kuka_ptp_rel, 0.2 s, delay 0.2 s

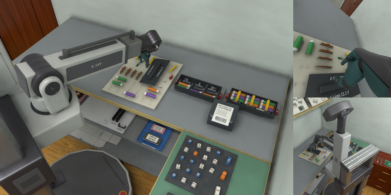R joints -3 80 63 32 -74 -91, 591 119 88, 6 -10 -99, 9 99 -9, 21, tips 15 20 122, 15 76 123, 6 36 87, -9 32 79, -18 32 70. Torso joints 692. Base. Camera -63 -805 1030, 40 55 -73, 80 -60 -2

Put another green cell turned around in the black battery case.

PTP_REL {A1 -3.63, A2 0.15, A3 -5.2, A4 -3.63, A5 -6.11, A6 -7.14}
GRIP(21.6)
